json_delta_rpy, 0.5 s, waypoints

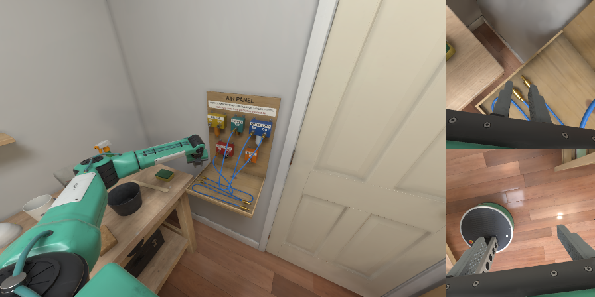R 370 -443 306, 0 0 -100, 0 -100 0, 110. L 702 474 124, 33 25 -91, 63 -78 2, 25. Base. Head 26 32. Camera 135 39 669, 77 37 -53, 43 -90 0

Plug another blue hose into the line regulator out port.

{"right": {"position": {"x": 0.2, "y": -0.3, "z": -0.3}}, "left": {"position": {"x": 13.2, "y": -4.2, "z": -36.6}, "rotation": {"roll": -0.1, "pitch": 0.1, "yaw": 21.5}}, "base": {"forward": 0.2, "left": 0.0, "turn_left": 0.0}}
